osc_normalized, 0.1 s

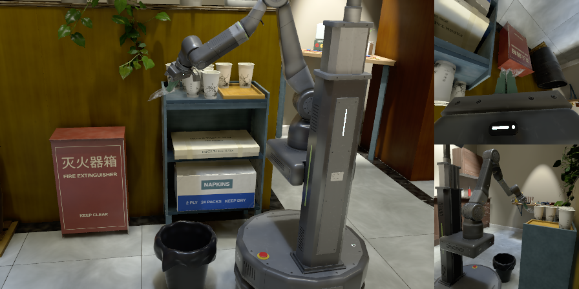R 315 518 851, 47 35 -81, -64 77 -4, 2. Base. Camera -1381 715 1229, 91 -22 -35, -22 -97 3

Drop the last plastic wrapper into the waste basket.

[-0.029, 0.000, -0.059, -0.015, 0.011, 0.114, 1.00, 0.000, 0.000, 0.000]
